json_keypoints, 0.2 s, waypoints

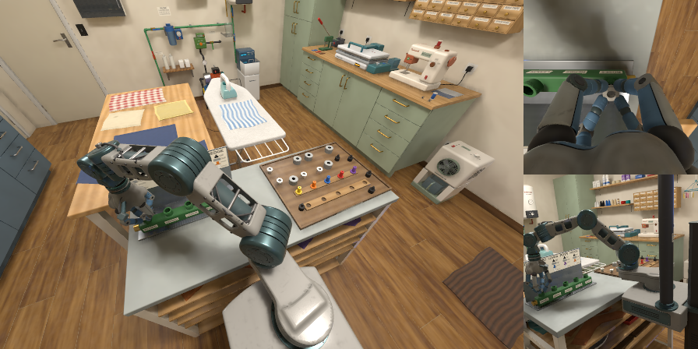R 536 380 94, 0 0 -100, 70 72 0, 22, tips 0 -19 156, 20 0 157, 0 22 157, -21 0 157. Base. Head -23 46. Camera 14 132 703, 64 -27 -72, -39 -92 0
{"arm": {"points": [536.1, 380.0, 214.1, 521.8, 364.8, 94.1, 550.9, 394.7, 94.1], "thumb": [0.0, -19.0, 156.3], "index": [19.8, 0.0, 156.9], "middle": [0.0, 21.7, 156.7], "ring": [-20.8, 0.0, 156.7]}, "base": [0.0, 0.0, 0.000], "head": [-0.400, 0.799]}

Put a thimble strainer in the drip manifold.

{"arm": {"points": [536.3, 380.2, 210.4, 527.2, 370.5, 90.4, 545.9, 389.7, 90.5], "thumb": [0.0, -10.2, 152.1], "index": [5.3, 0.0, 149.5], "middle": [0.0, 8.1, 150.0], "ring": [-6.6, 0.0, 149.5]}}
